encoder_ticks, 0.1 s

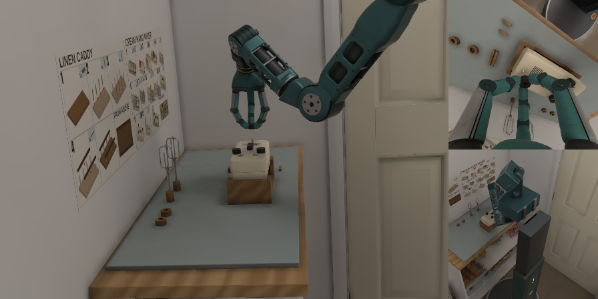R joints 32 33 98 -34 -105 -138, 452 -299 182, 2 1 -100, 1 100 1, 15, tips 0 -14 152, 17 10 153, -12 7 152. Torso joints 779. Base. Camera 311 1291 527, 13 -96 -25, -99 -12 -8
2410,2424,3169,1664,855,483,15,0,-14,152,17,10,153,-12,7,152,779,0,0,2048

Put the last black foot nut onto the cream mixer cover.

2413,2418,3164,1665,866,487,1,0,-7,148,4,2,146,-1,3,146,779,0,0,2048
